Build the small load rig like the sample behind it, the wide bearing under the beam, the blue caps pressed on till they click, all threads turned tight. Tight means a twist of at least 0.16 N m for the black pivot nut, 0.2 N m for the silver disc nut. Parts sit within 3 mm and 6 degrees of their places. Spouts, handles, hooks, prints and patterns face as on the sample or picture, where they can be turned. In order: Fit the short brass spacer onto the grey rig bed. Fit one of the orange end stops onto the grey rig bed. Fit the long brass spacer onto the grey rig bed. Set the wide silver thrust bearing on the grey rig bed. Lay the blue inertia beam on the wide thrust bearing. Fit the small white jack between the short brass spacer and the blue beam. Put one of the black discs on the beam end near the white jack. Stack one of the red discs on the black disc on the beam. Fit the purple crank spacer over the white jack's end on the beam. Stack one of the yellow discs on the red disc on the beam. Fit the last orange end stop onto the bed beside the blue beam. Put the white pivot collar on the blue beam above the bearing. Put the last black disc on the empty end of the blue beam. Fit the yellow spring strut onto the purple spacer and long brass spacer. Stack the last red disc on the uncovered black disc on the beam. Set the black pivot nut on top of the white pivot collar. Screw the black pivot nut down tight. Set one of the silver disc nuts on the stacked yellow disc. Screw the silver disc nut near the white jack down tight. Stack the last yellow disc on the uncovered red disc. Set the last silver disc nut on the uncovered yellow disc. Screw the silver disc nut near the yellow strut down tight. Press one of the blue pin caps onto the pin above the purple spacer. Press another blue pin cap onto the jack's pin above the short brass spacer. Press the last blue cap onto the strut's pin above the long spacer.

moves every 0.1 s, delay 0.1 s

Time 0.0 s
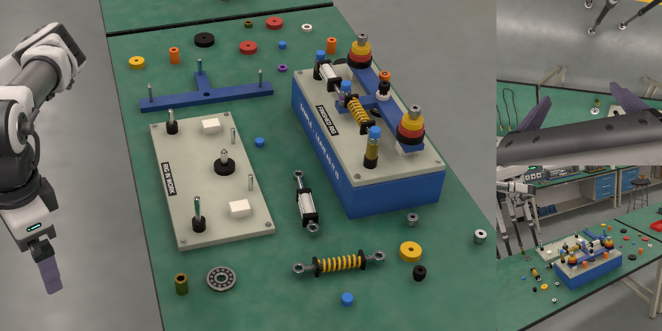C543 R423682399500600500442500582110e415654483

hold
B501501500
B504505499
B509510498
B514515498
B519519497
B524524496
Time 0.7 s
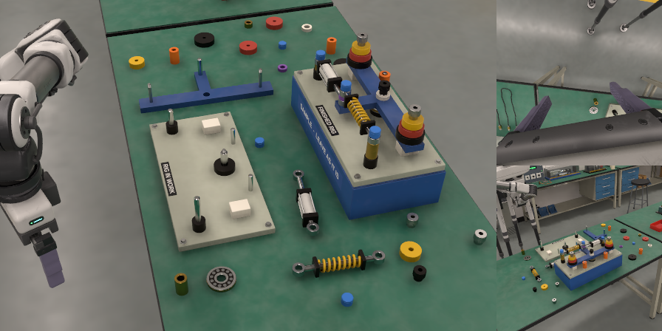C543 R423682403500600501443500582110e416654487

B528528495
B531532495
B534535495
B537539494
B540541494
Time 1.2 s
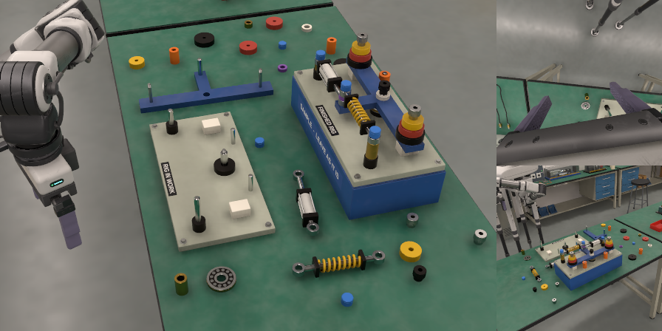C543 R427682421500600501444500583110e420654505

B542543493
B544545493
B545546493
B545547493
B545546493
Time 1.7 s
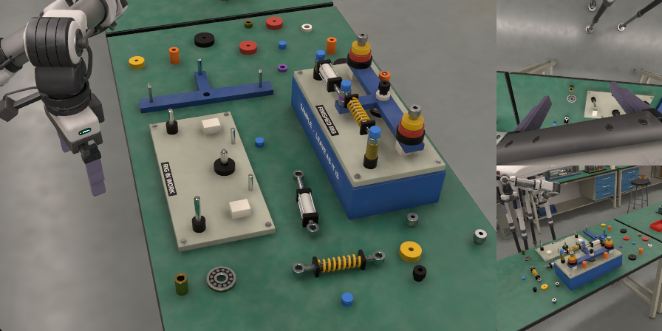C543 R432682448500600501446500584110e427654532

B544546492
B543544493
B542543493
B540541494
B538539494
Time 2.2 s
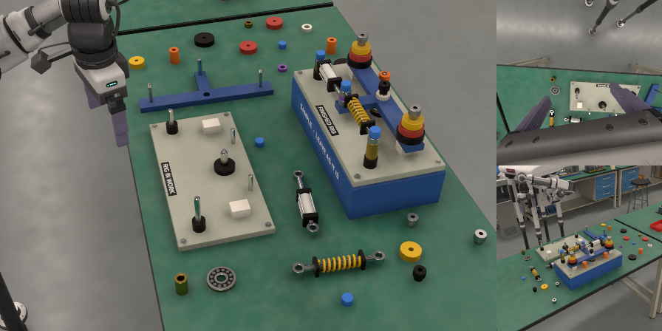C543 R438682476500600500448500586110e435654560

B534535495
B531532495
B527528495
B523524496
B518519497
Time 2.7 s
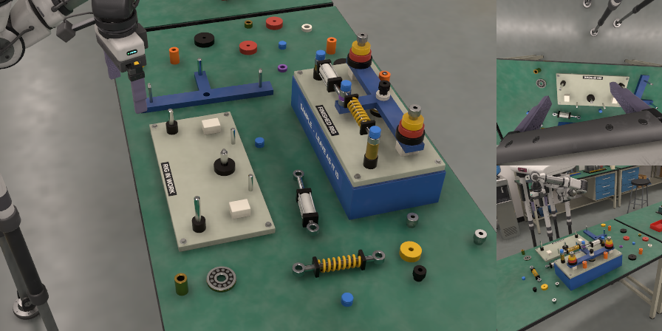C543 R443682497500600500450500587110e442654581

B514514498
B509509498
hold
hold
hold
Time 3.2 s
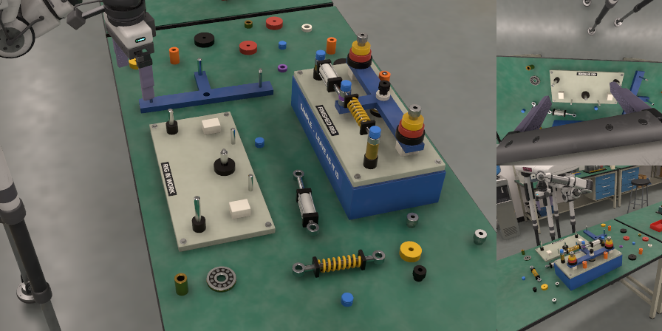C543 R445682505500600500451500587110e445654589

R501500503
R503501509500499500500
R506504520500498500500
R509508530500497500460
R512514541500497500460
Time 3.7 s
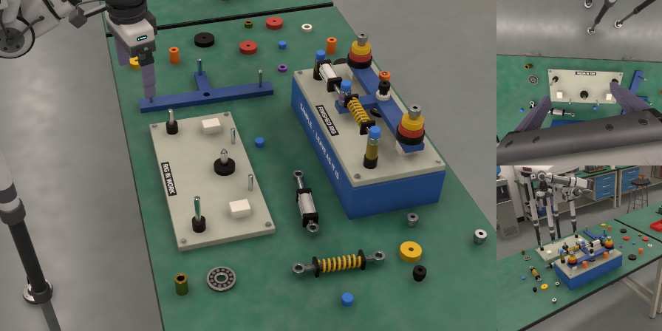C543 R446683508500600500450500586110e444655592

R514518548500496500460
R516520552500496500500e479507552
R516520553501496500460e475505551
R516520553501495500463e474509548
R516521552500495500500e470507545
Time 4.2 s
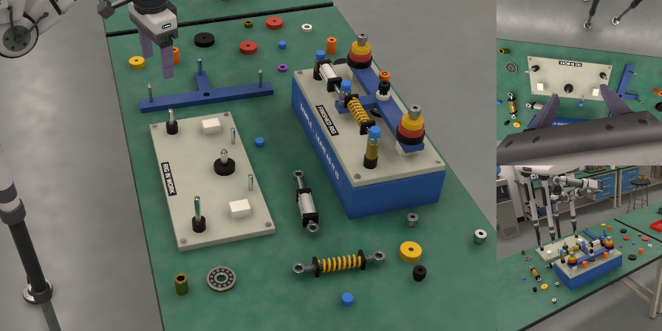C543 R453691532501600500444500583070e437660616

R516521553500495500500e468506542
R515520553501496500500e469509538
R516521552500496500500e467506534
R516522552500496500500e466505531
R516520553500495500500e469510528
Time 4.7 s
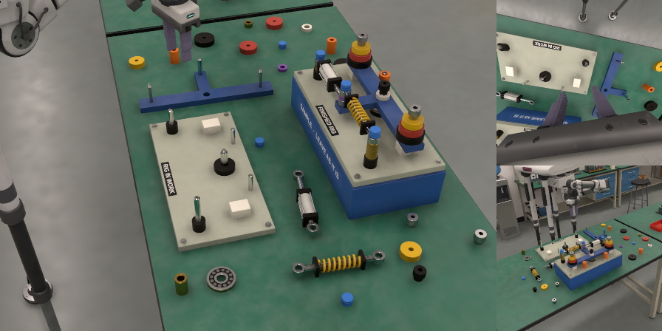C543 R460702559500600500438500578046e422665637

R516520553500495500500
R516521553501495500500e473509520
R516521553501496500500e471500517
R516520553501496500500e474501514
R516520553500496500500
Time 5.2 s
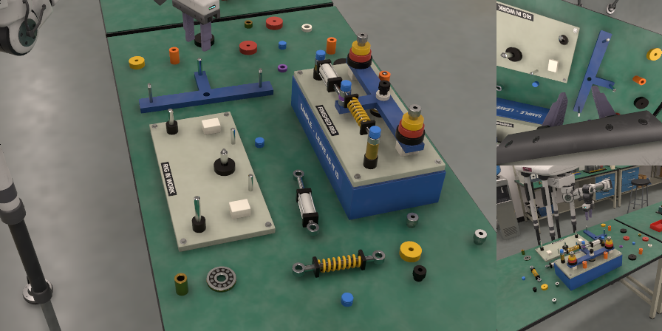C543 R468713586500600500432500573046e407669649

R516521553500495500500
R516521553500495499500
R516521552501495499500
R516521553501496500500
R516521553500496500500
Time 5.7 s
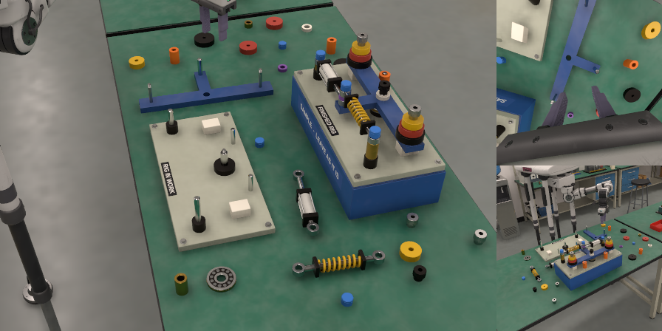C543 R476723612500600500426500567046e398676655

R516521553500495500500
R516520552500495499500
R516520552501496499500
R516521552501496500500
R516521553501496500500
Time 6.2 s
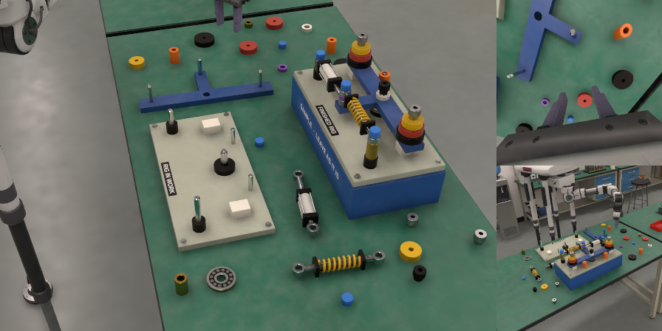C543 R484734639500600500421500562046e396682656

R517521552500495500500
R516521553500495499500
R516521552500496499500
R516521551501496499500
R515519544501496500500
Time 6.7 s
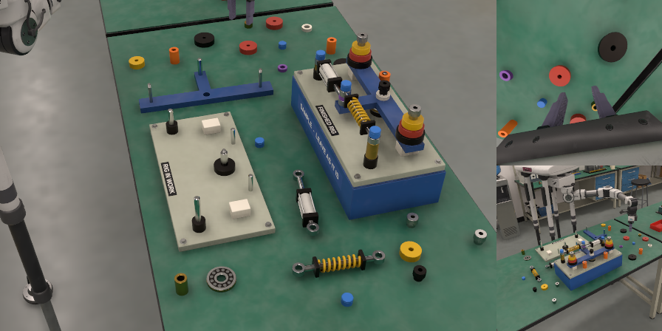C543 R492745666499600500417500555046e403688654

R513516536501497500500
R509512524501498499500
R506508514
R503503506
hold
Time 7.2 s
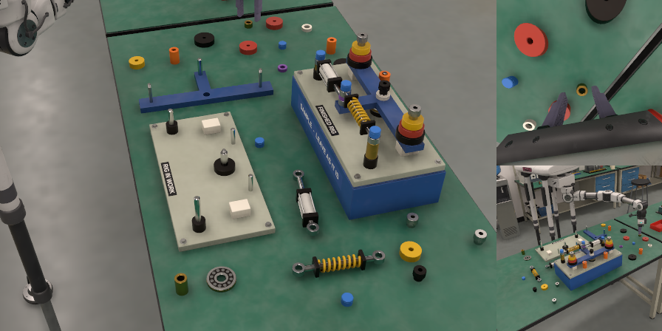C543 R496752683500600500414500551046e413692648

hold
hold
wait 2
R502500500
hold
R501500500
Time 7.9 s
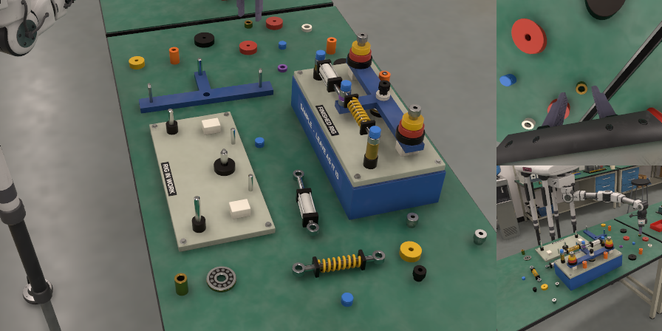C543 R497752683500600501414500551046e414692648

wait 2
R500502500
R499504501
R497508501
R496511501500500501490
R497513501
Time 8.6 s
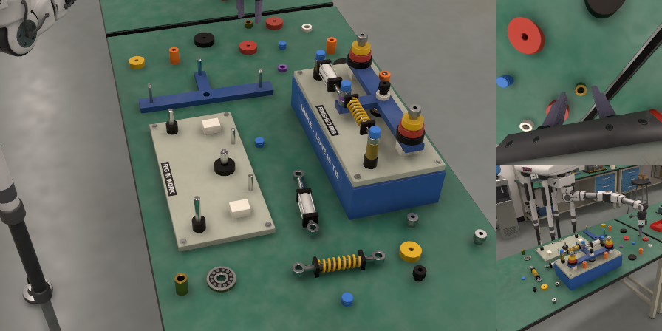C543 R496754684500600501414499551046e414693648

R499512500500500500478
R499509500
R499506500
hold
hold
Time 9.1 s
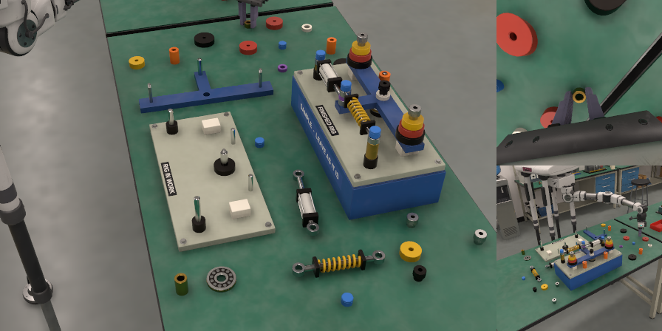C543 R496759684499600501414499551024e413696649

R500500500500500500476
hold
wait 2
R500496500
R500492499
R498486493
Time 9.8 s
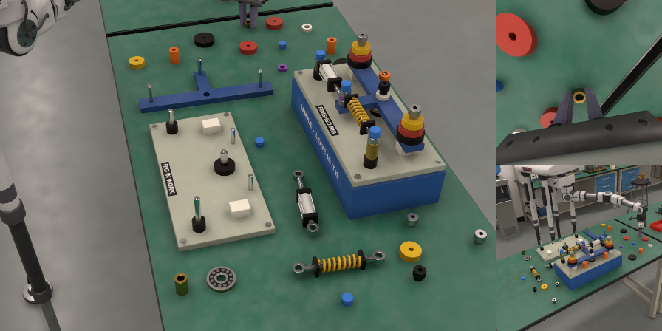C543 R496759684499600501414499551023e413696649

R495481485
R490477474
R487476464
R484478455
R482480450
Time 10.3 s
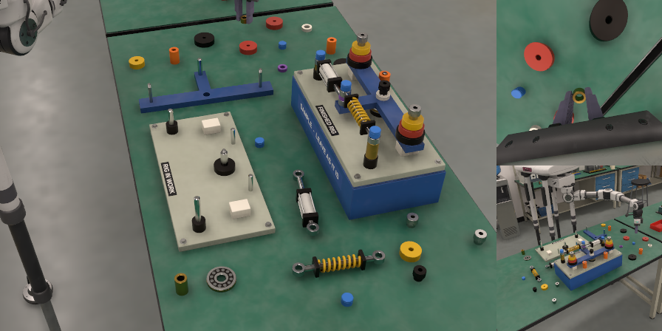C543 R492750674500600501414499551023e405691653

R481482448
R481483448
R481484447
R481486447
R481487447e492494502
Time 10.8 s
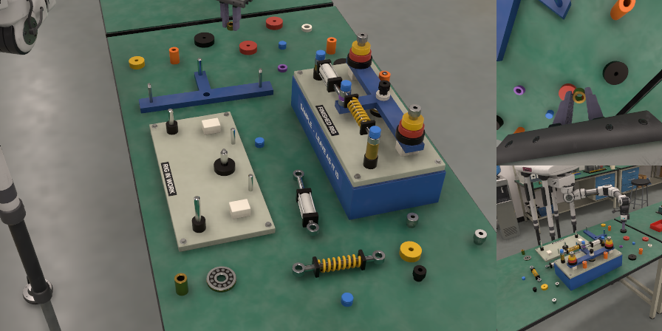C543 R483741649500600501414499551023e394685657

R481487447e496497501
R481488446e498494500
R481490446e503493498
R481492446
R481493445
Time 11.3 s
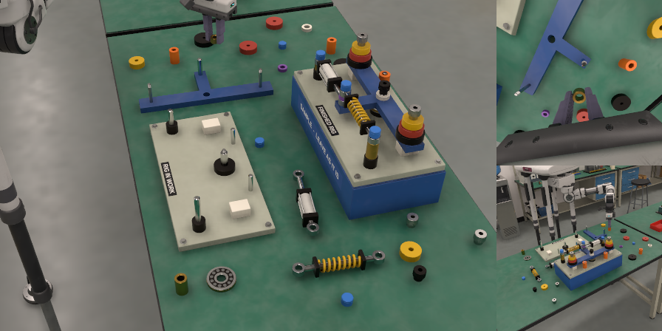C543 R474735622500600501414500551023e392681658

R481495445
R481496446
R481497446
R481498446
R480499446
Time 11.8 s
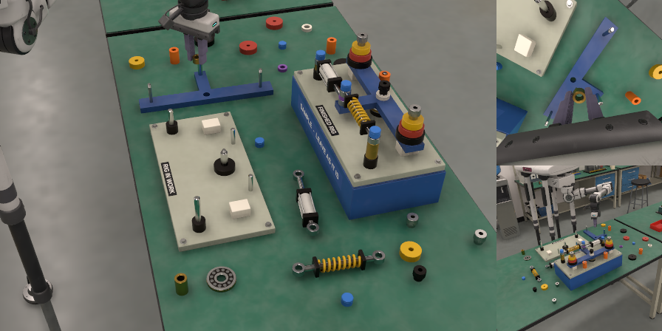C543 R464732594500600501414500551023e398678655

R480501446
R481504448
R482507451
R485509460
R489510469
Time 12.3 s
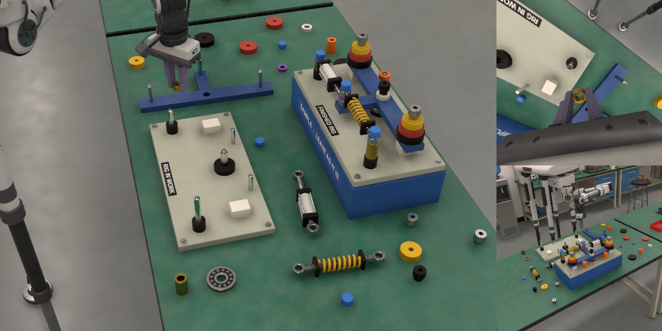C543 R454733568500600501414500551023e412674647

R494509482
R497508491
hold
hold
hold
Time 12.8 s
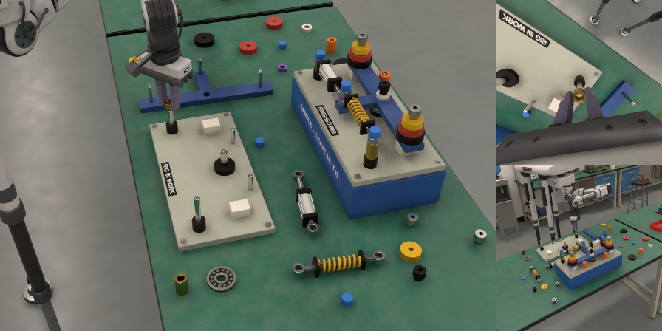C543 R451737559500600501414500551023e419675642

R500501500
R500503500
R500506500
R499508500
R499513500
R500517500
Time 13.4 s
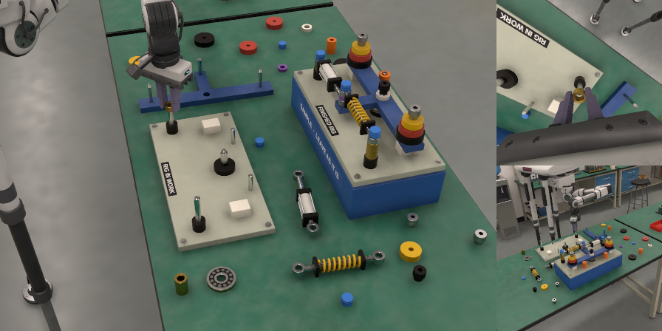C543 R451739559500600500414500551023e419676642

R500520500
R500520500
R500515500
R500508500
R500503500
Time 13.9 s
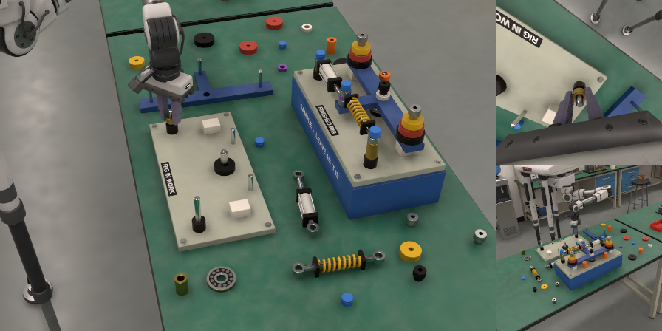C543 R451748559500600500414500551023e420680642

hold
hold
hold
R500500500500500500513
hold
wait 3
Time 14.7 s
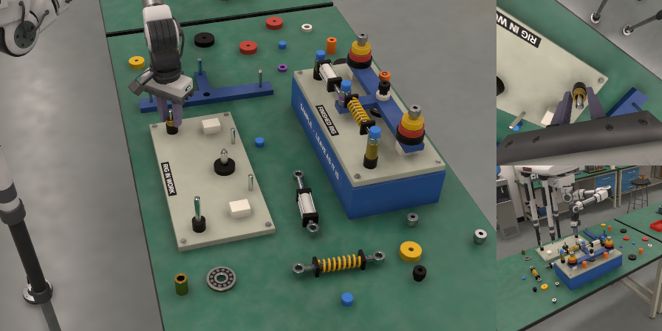C543 R451749559500600500414500551035e420680642

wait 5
R499500500
hold
hold
hold
R500496500
R500491501
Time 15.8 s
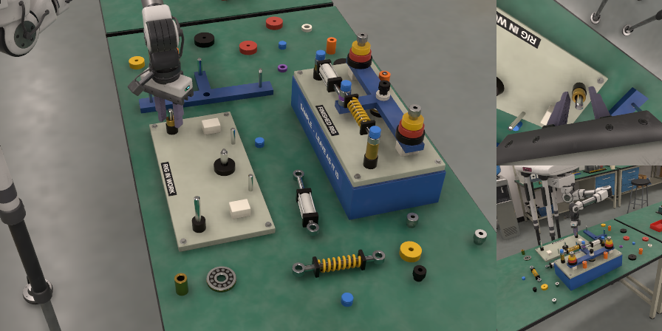C543 R451749559500600500414500551036e420680642

R502484505500501500500
R505480511500503501512
R510478522500505501500
R513480532500507500500
R515485543500508500500
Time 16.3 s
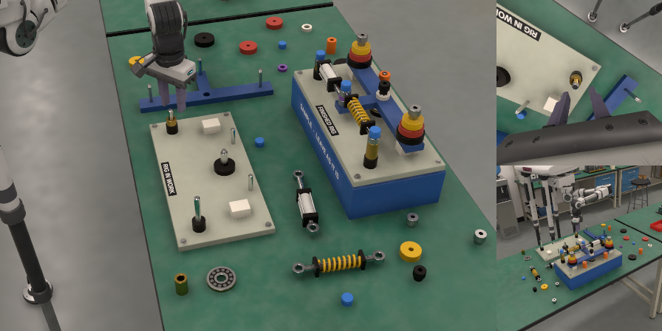C543 R453740565500600500417499555037e416677645

R515490549500509500500
R513494553500509500500
R509496555500510500500
R504498555500510500500
R501500555501510500500
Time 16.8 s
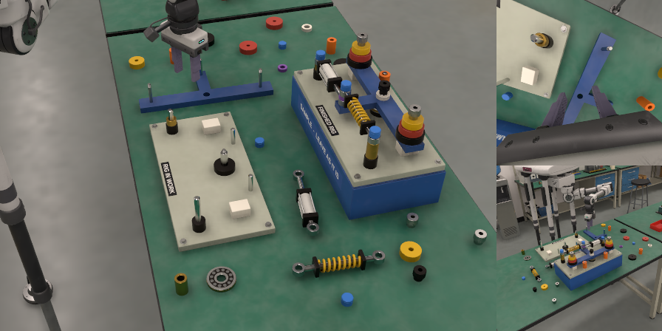C543 R459736590499600500427500568048e399679654

R496502555501509499500
R491505554501509500500
R486507553500509500500
R484508552500510500500
R481510550500510500500
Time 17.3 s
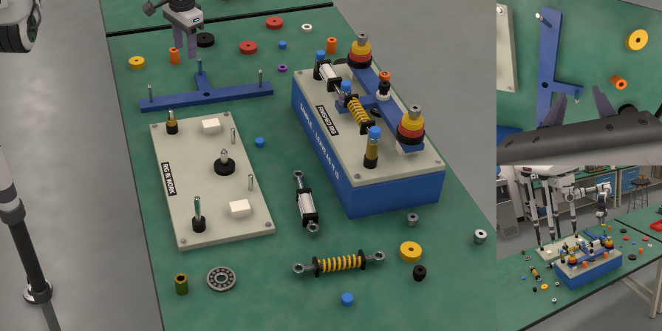C543 R455738618500600500439500579048e379683661

R479512545501509500500
R481514537501507500500
R485515527501506500500
R491513516500504500500
R495510508
